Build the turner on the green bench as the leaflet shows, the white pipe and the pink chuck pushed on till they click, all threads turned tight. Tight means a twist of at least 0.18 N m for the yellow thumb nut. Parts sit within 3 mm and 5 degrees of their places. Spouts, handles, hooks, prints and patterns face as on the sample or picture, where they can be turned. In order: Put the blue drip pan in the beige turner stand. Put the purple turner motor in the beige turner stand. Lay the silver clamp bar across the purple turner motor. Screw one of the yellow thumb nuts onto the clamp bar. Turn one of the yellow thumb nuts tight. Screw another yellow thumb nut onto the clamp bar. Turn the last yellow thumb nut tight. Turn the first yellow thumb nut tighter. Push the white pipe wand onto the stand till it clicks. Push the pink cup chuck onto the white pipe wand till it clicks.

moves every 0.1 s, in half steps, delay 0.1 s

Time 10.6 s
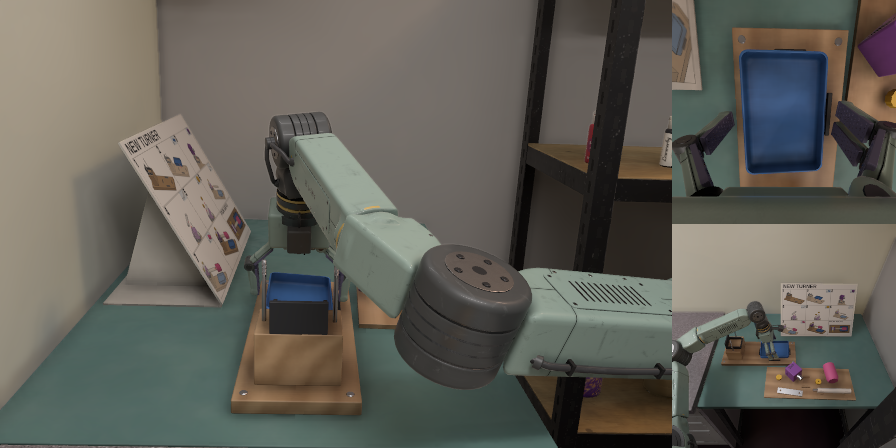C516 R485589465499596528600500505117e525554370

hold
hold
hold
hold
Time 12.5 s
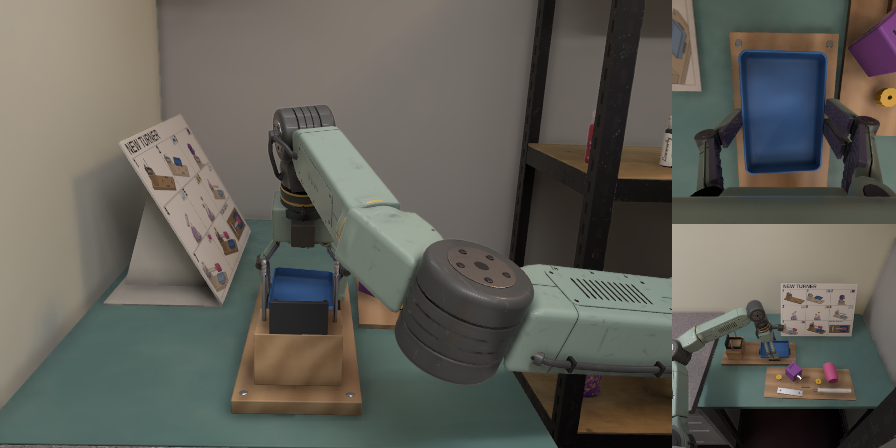C516 R487587465501596528600498503096e525554370

R500516500
hold
R501504499
hold
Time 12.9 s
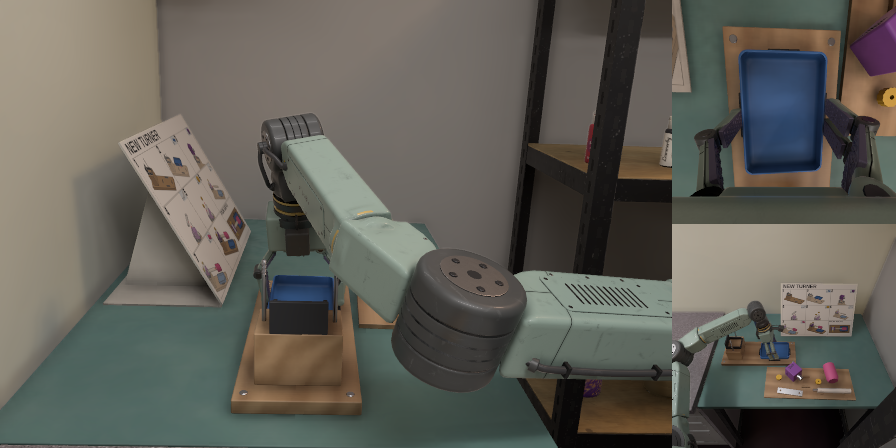C516 R487589465505596528600494503096e525556371

R500502500
R500502500500500500512
hold
hold
hold
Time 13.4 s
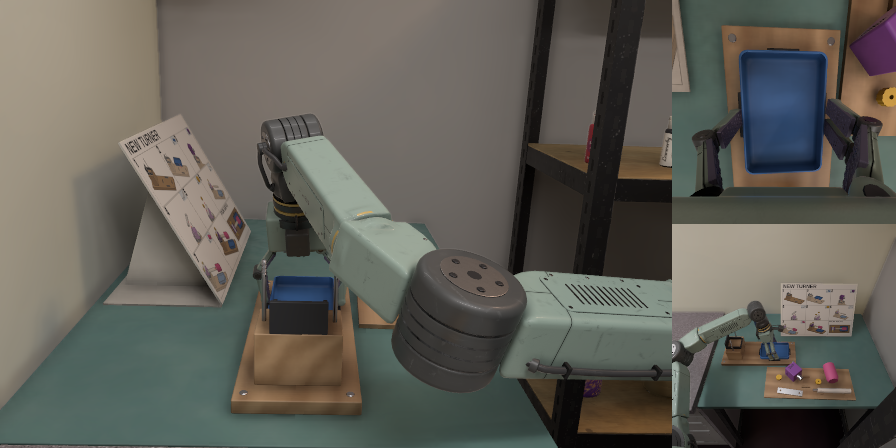C516 R487590465505596528600493503102e525556371

R500498500
R500488497
R504476496500498500500
R525464500499484504500
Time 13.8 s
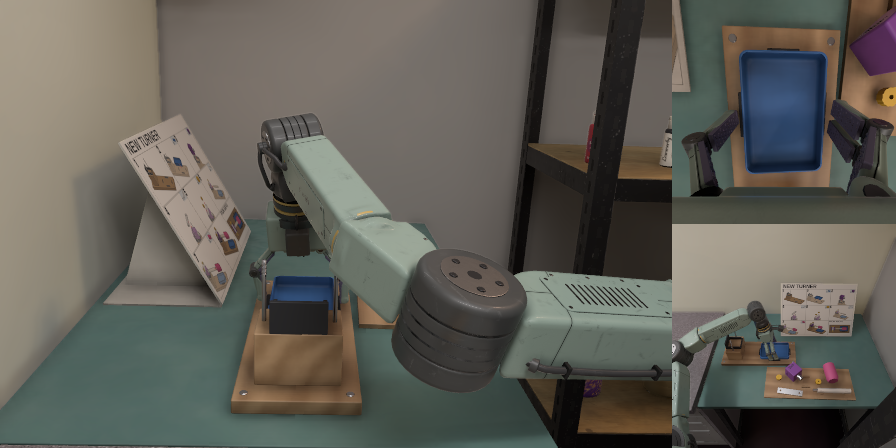C516 R487589465505596528600494503109e525555371

R554458512497468508500
R577454525497456511500
R594456539498446510465
R597466554503444509500
